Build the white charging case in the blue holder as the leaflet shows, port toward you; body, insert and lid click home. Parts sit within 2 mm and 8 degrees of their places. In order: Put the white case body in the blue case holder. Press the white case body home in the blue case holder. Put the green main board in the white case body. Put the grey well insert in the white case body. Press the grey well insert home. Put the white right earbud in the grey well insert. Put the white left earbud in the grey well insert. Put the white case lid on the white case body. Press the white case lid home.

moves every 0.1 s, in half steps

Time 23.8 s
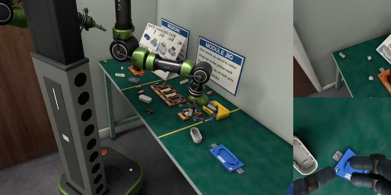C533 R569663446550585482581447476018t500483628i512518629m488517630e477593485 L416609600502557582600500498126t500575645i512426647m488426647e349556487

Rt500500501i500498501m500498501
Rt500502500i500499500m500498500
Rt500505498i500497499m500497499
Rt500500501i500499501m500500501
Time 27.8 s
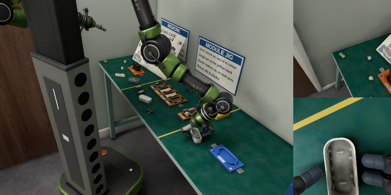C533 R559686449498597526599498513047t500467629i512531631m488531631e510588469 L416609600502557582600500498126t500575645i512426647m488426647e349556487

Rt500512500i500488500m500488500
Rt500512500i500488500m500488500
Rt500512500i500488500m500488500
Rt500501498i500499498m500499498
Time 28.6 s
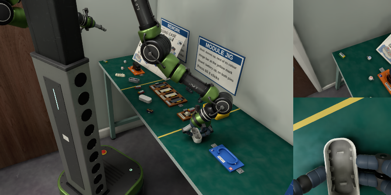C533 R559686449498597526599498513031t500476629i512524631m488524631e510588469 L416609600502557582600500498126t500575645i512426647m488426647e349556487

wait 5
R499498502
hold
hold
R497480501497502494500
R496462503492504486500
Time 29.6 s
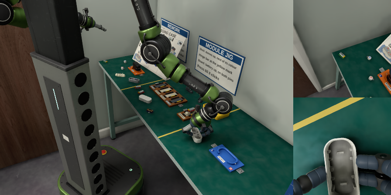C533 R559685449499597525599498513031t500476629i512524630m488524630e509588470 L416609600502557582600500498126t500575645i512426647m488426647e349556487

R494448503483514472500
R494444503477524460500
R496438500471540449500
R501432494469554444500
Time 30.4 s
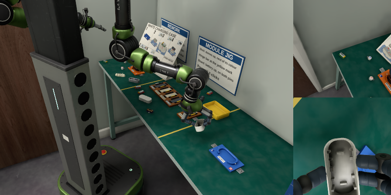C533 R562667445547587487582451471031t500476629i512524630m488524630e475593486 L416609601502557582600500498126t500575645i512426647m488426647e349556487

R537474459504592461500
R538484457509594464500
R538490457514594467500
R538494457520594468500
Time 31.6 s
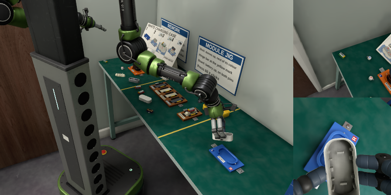C533 R580665423526583451449469420031t500476629i512524630m488524630e486593480 L416609600502557582600500498126t500575645i512426647m488426647e349556487

R533538461552584485500
R527550467552580490500
R519560478546566496500
R510560487535548499500
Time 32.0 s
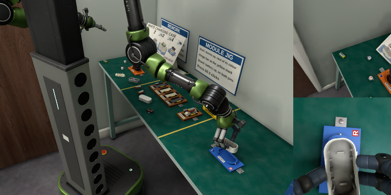C533 R585673418513594467417493445031t500476629i512524630m488524630e496592473 L416609600502557582600500498126t500575645i512426647m488426647e349556487

R502544497522528501500
R500524500
hold
Rt500508497
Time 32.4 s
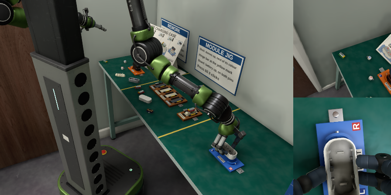C533 R586679417509597476411497455031t500476629i512524630m488524630e500591469 L416609600502557582600500498126t500575645i512426647m488426647e349556487

hold
hold
R499502502497500501500
R502506501496500503500
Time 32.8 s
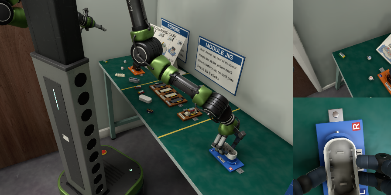C533 R586679417509596475411497455031t500476629i512524630m488524630e500591469 L416609600502557582600500498126t500575645i512426647m488426647e349556487

R503508502
R503510499
R502510501499500502500
R500512500
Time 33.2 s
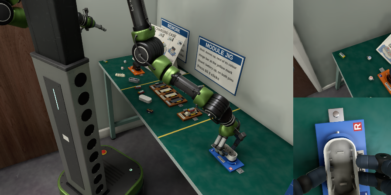C533 R586681417508596474411495455031t500476629i512524630m488524630e502590469 L416609600502557582600500498126t500575645i512426647m488426647e349556487

R499512502
R499510502
R499510502
R499510502
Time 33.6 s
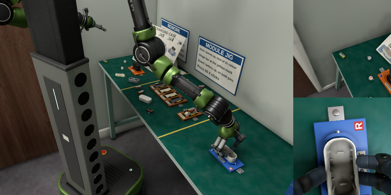C533 R586683417507596474411495455031t500476629i512524630m488523630e503590468 L416609600502557582600500498126t500575645i512426647m488426647e349556487

R499510502
hold
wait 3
Rt500504499i500496499m500496499
R497500501t500499500i500499500m500499500
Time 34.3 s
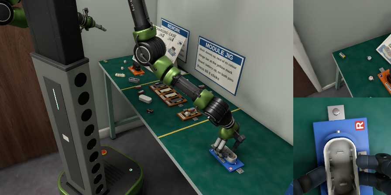C533 R586684417508596474411495455033t500474629i512524631m488524631e503590467 L416609600502557582600500498126t500575645i512426647m488426647e349556487

Rt500498500i500501500m500501500
Rt500497500i500503500m500503500
R499500502t500497500i500504500m500504500
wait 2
Ri500502500m500502500
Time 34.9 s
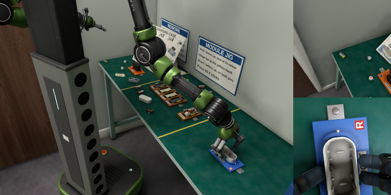C533 R586684417507596474411495455040t500471629i512528631m488528631e503590467 L416609600502557582600500498126t500575645i512426647m488426647e349556487

R499492502i500501500m500501500
R499482502t500499501
R499474502503500502500
R497470501510500503500
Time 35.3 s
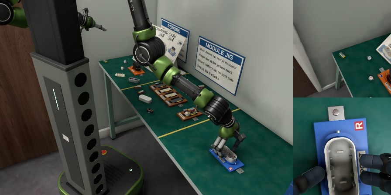C533 R586682417507596474411495455041t500470629i512529631m488529631e503590468 L416609600502557582600500498126t500575645i512426647m488426647e349556487

R498472499518500508500
R498482499526500510500
R498488499532500513500t500509500i500491500m500492500
R498496499533500514500t500502499i500499499m500499499
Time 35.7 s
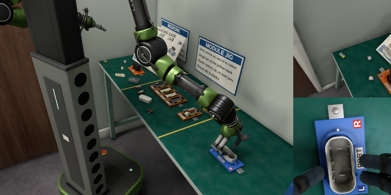C533 R586679417503599486411496454039t500471630i512527631m488528631e506588465 L416609600502557582600500498126t500575645i512426647m488426647e349556487

R498498499528500511500t500507497i500495498m500495498
R498500499t500505500i500495500m500495500
R497502501t500504501i500496501m500496501
R499504502t500503501i500496501m500496501
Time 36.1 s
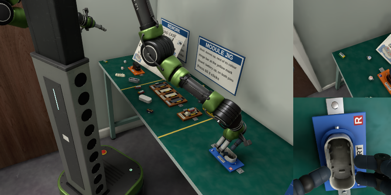C533 R586679417498600498411497454026t500478629i512521630m488522630e511586459 L416609600502557582600500498126t500575645i512426647m488426647e349556487

R498508503t500503500i500496500m500495500
R499512502t500505497i500496498m500496498
R499516502t500502500i500497500m500497500
R499518502t500504499i500497499m500497499
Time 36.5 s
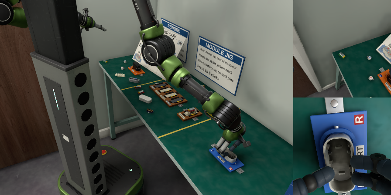C533 R586681417498600498411497454018t500483627i512518630m488518629e512585458 L416609600502557582600500498126t500575645i512426647m488426647e349556487

R499520502t500507497i500494498m500494498
R497524501t500511494i500491496m500491496
R501524503t500508495i500492498m500493498
R503522504t500493504i500503504m500503504
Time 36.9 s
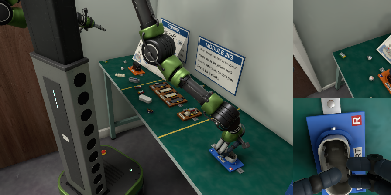C533 R585682417498600498411497454004t500492623i512513625m488513625e513584457 L415609601502557582600499498126t500575645i512426647m488426647e349556487

hold
Ri500505507m500506508
Ri500505507m500505507
Rt500495503i500505508m500505508
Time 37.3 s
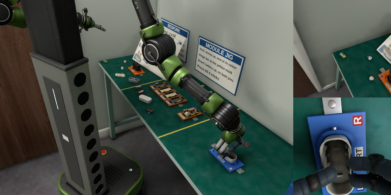C533 R585682417498600498411497454013t500485627i512515627m488515627e513584457 L415609601502558582600499498126t500575645i512426647m488426647e349556487

R504504500t500495503i500506507m500506508
R504506497500500500500t500494503i500506507m500506508
R504508497t500494503i500506507m500506507
hold
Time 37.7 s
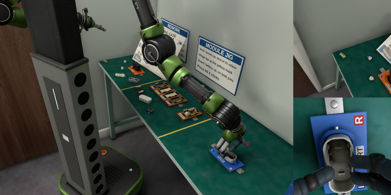C533 R586681417498600498411497454018t500483629i512517631m488517631e512585458 L415609601502558582600500498126t500575645i512426647m488426647e349556487

R501512498t500495503m500505505
hold
Ri500505503
R501512498t500495502m500506504
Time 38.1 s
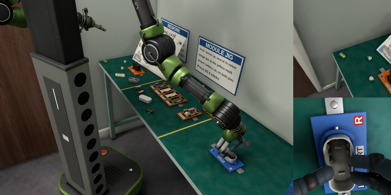C533 R586681417498600498411497454018t500482630i512517632m488517632e512585458 L415609601502558582600500498126t500575645i512426647m488426647e349556487

R506502510499494497500t500493502i500507502m500508503
R514490528498488495500t500494502i500506502m500507503
R524478568495476484500t500491502i500510502m500510503
R531470609492464473500t500494501i500505500m500508501
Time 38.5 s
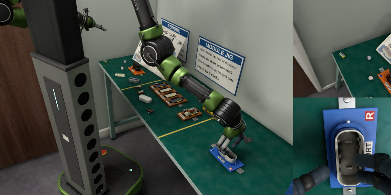C533 R588679422502600497415500448032t500475631i512524634m488524635e510586461 L416609600502557582600500498126t500575645i512426647m488426647e349556487

R527464641492454461500t500500499i500499498m500501498 L498502503
R519460655491450454500t500503498i500496497m500496496
R507460660493450448500
R498460659492450445500t500502499m500496498
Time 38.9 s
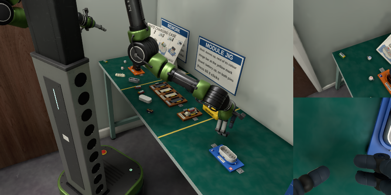C533 R592673446528596495434516427028t500477630i512522631m488522631e497592474 L416609601502557582600500498126t500575645i512426647m488426647e349556487

R491460660492450445500i500499499
R485460659491450447500t500501500
R480458658490450448500
R474458657490448453500
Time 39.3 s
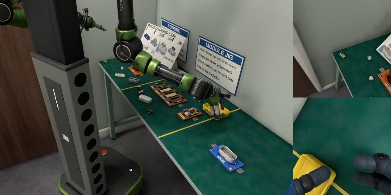C533 R591667472554584502462526411026t500478629i512521631m488521631e480594483 L416609600502557582600500498126t500575645i512426647m488426647e349556487

R468456659488448456500
R464456659488446459500
R460454658488446464500
R456454656488446468500
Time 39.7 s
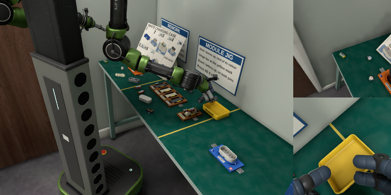C533 R585659497569571514495524403026t500478629i512521631m488521631e468593485 L416609601502557582600500498126t500575645i512426647m488426647e349556487

R452452656488444473500
R445452655488444477500
R438450651488444480500
R430448649489444482500
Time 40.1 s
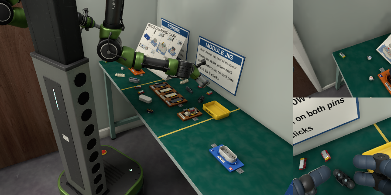C533 R577651522571564530527515405026t500478629i512521631m488521631e461591482 L416609601502557582600500498126t500575645i512426647m488426647e349556487

R422446644489444487500
R416444641488444489500
R409442635490444490500
R401440628491444492500
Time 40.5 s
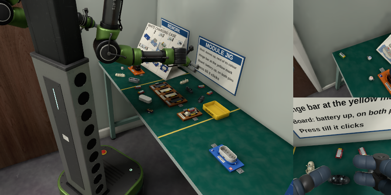C533 R565643542565562544551507415026t500478629i512521631m488521631e459591475 L416609601502557582600500498126t500575645i512426647m488426647e349556487

R392438619494446494500
R386434610496446495500
R378434599498448495500
R374432590499450493500
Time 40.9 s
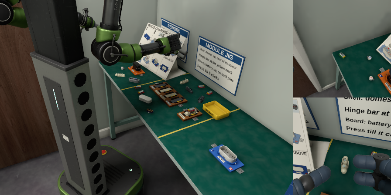C533 R545632562550561561576502435026t500478629i512521631m488521631e459590469 L416609601502557582600500498126t500575645i512426647m488426647e349556487

R379438572502454492500
R394444555504460493500
R425460536505472496500
R457478519504484497500
